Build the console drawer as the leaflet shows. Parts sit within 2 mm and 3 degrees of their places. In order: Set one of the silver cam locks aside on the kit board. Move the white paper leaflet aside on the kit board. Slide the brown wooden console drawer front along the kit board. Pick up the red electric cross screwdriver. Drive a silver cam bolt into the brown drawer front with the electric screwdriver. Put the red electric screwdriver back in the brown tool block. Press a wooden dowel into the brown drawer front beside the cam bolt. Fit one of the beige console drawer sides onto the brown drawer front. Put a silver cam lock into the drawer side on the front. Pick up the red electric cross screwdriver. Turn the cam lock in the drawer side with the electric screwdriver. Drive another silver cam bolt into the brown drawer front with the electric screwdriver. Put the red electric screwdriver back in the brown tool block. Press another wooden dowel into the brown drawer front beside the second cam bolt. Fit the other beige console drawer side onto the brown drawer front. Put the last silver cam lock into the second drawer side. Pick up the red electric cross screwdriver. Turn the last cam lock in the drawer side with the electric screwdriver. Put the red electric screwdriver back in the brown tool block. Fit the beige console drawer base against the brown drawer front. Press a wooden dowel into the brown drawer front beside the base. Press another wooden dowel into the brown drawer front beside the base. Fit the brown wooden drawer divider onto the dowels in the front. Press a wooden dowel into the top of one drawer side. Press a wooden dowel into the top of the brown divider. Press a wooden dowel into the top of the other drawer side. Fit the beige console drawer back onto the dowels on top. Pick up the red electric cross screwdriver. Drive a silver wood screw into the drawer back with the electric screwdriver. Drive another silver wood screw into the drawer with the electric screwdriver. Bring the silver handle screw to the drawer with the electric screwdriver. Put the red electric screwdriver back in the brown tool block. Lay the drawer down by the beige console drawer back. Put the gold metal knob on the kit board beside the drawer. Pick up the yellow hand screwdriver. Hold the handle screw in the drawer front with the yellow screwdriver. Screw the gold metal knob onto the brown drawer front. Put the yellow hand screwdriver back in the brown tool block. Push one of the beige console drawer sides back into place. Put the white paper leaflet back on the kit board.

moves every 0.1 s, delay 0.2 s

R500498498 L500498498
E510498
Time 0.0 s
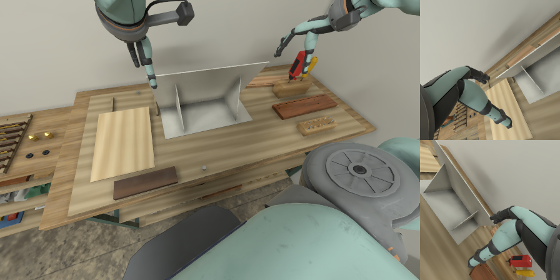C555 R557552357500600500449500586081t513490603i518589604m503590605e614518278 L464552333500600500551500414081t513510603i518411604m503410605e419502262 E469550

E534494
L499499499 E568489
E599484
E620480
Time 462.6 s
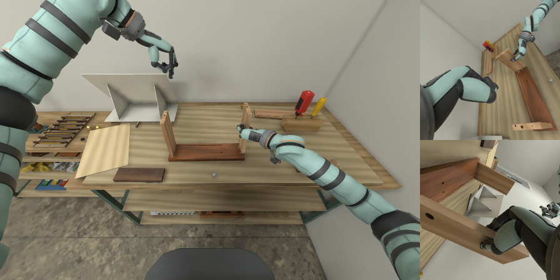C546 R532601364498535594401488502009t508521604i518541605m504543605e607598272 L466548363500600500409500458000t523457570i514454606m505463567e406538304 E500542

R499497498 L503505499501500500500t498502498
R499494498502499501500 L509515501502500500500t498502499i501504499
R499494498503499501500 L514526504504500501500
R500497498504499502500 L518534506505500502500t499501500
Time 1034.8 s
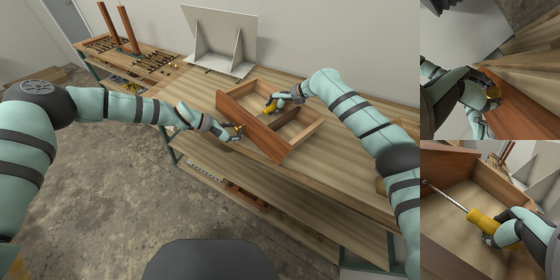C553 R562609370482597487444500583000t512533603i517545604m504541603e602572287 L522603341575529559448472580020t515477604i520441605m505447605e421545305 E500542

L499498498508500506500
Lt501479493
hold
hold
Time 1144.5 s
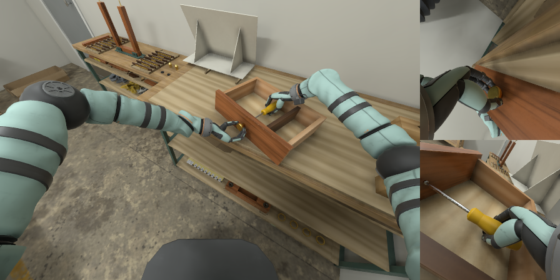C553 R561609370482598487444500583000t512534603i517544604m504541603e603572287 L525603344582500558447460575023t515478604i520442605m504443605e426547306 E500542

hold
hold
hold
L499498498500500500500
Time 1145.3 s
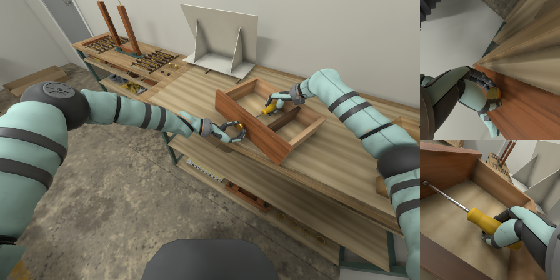C553 R561609370482598487444500583000t512534603i517544604m504541603e603572286 L525603343582500558446463576023t512478604i520443605m505442605e426548306 E500542

Lt498493498i499504499m500504499
Lt500501500i500499500m500499500
Li500499500
Lt499501500i500498500m500498500
Lt499502500i500498500m500498500
Lt499506500i500495500m500494500
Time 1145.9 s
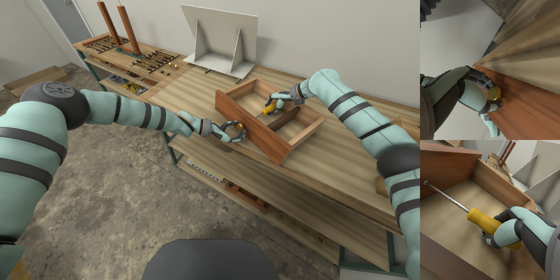C553 R561609370482598487444500583000t512534603i517544604m504541603e603572287 L525603344582500558447462576028t513480604i520440605m505439605e426548306 E500542

Lt499508500i500493500m500494500
Lt500506500i500496500m500497500
Lt500503500
L498498498
R501498500 L491498493501500500500
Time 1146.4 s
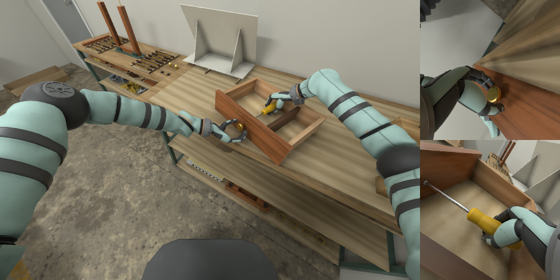C553 R561609370482598487444500583000t512534603i517544604m504541603e603572287 L525603344582500558447462576041t512487604i520434605m505434605e426548306 E500542

R502498501 L484496488t500499500
R502498501 L482491486
R502498501 L484487488
L491490492
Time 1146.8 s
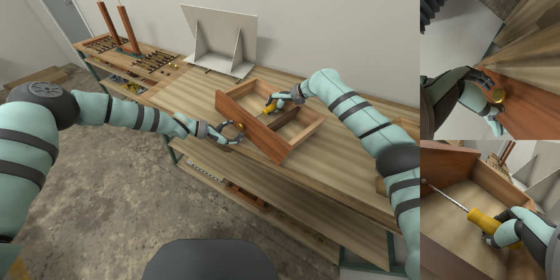C553 R562609371482598487444500583000t512534603i517544604m504541603e602572287 L520602341581500558446462575040t512487604i520434605m505435605e421547305 E500542

hold
R500498499
hold
hold
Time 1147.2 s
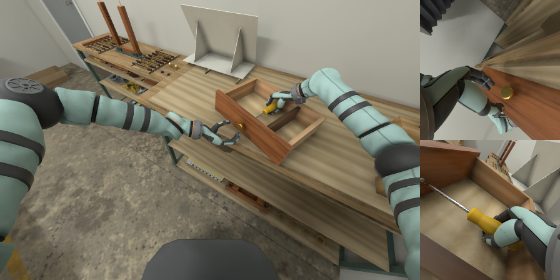C553 R562609371482598487444500583000t512534603i517544604m504541603e602572288 L517599338582500558447462575040t513487604i520434605m505435605e416545304 E500542

hold
R499497499
R499497499 L500498498
hold
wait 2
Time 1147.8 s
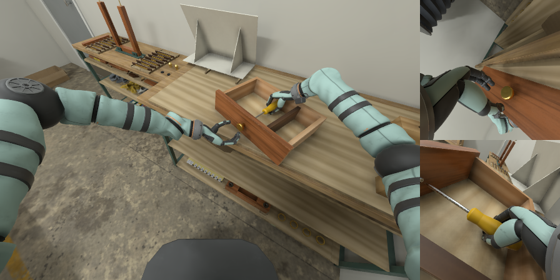C553 R562609371482598487444500583000t512534603i517544604m504541603e602572288 L517599338582500558447462575040t513487604i520434605m505435605e416545303 E500542

R499491498 L497482497
R499484498 L494465495
R499474498 L493459494e493467493
R499468498 L494459494e495466492
R500465498 L494459495e496468491
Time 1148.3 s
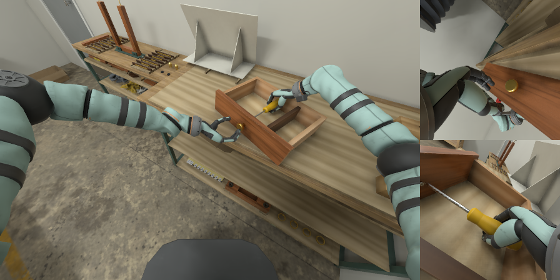C553 R562605371482598487444500583000t512534603i517544604m504541603e603569288 L516590337582500558447462575040t513487604i520434605m505435605e413536301 E500542

R501465498502499499500 L494459495e497469490
R503464495507495498500 L494459495
R507464492511492497500 L494459495
R510465490514491496500 L495460495
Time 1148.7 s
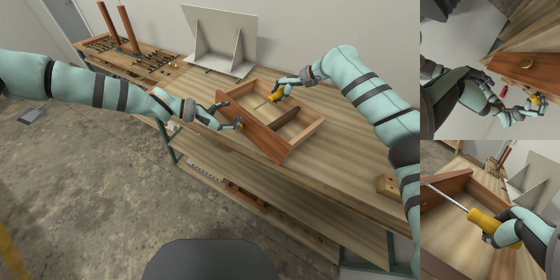C553 R563592371483598488443500582000t512535602i517543603m504541603e604564288 L514575335582500558447461575040t513487604i520434605m505435605e411524298 E500542

R511466489515491495500 L495463495
R511466489515491495500 L496471496
R510466489515490496500 L497479497
R510466489515490496500 L497489499
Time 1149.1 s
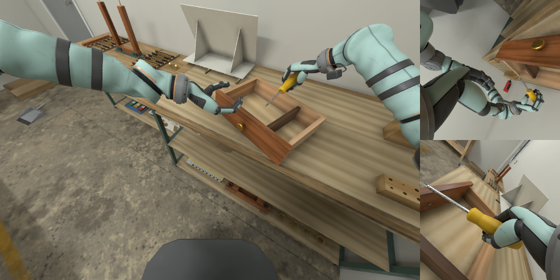C553 R568575368490599509432486572000t512535602i517543603m504541603e612559282 L511556334582500558447461575040t513487604i520434605m505435605e408511290 E500542

R510466489515490495500 L498496499
R510466489515490495500
R511468488515490496500
R511471488515490496500
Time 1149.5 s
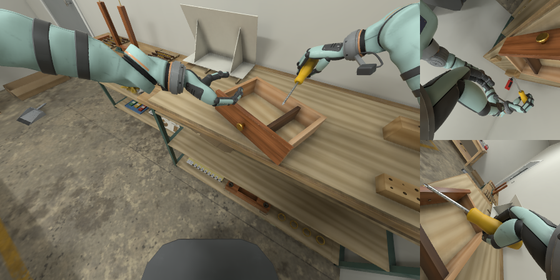C553 R573561364494595531420477556000t512535602i517543603m504541603e617556277 L511553333582500558447462575040t513487604i520434605m505435605e408509289 E500542

R511473489515491495500
R511478489514491495500t502512496
R511482489514490495500
R511485489515490496500
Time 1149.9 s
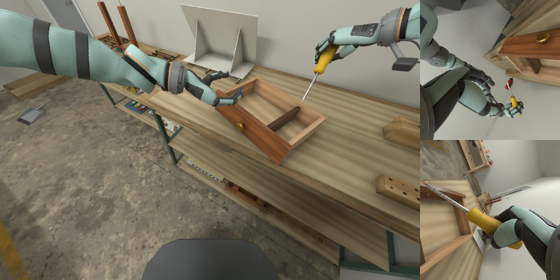C553 R577550361494587549413472540000t512535602i517543603m504541603e620555273 L511553333582500558447462575040t513487604i520434605m505435605e408509289 E500542

R511489490515490496500
R511492490515491495500
R511495489515491495500
R511497489515490495500
